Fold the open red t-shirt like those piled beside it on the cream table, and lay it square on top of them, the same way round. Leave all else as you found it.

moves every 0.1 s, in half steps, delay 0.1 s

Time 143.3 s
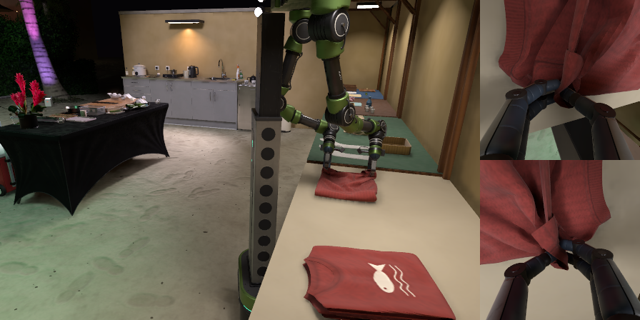C518 R670645640500600500530500596000t500493641i512507644m488508645e610562606 L616648659489593464473463411000t500507642i512492644m488493644e550564696

L498500500
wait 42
R500498502 L500500502
R500500506 L500500506
R502500510 L502502510
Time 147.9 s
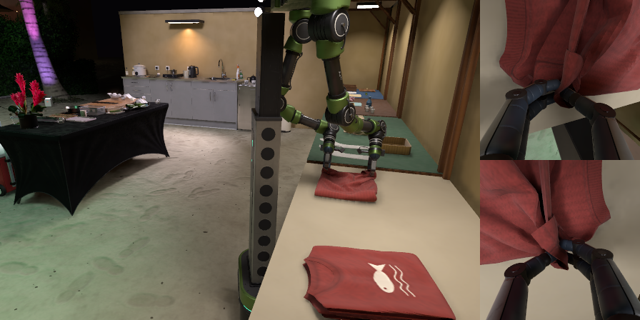C518 R670645640500600500530500596000t500493641i512507644m488508645e610562606 L616648659489593465473463411000t500507642i512492644m488493644e550564696

R502500512 L504502514
R504500514502500498500 L504502516
R504500514 L504500516
R502500514 L504500514
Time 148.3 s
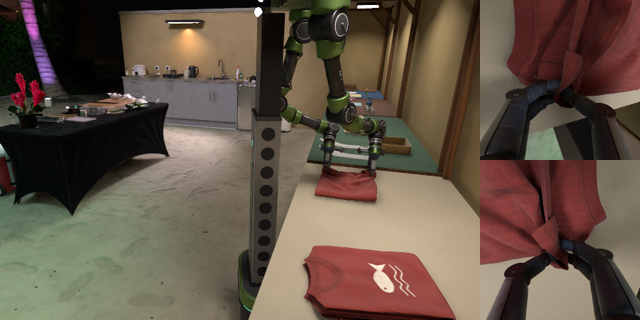C518 R670645642500600501530499595000t500493641i512507644m488508645e611561607 L617648661489593465473463411000t500507642i512492644m488493644e551564695

R502498512502500500500t500513494i500489495m500488495 L502500512500500500500t500486493i500511496m500510495
R502498510t500510496i500491496m500490496 L502500510t500488494i500509496m500509496
R502498508502500500500t500509496i500492496m500491496 L502500510502500500500t500489495i500509497m500508497
R502498508t500505498i500495498m500494497 L502498508t500493497i500505498m500505498
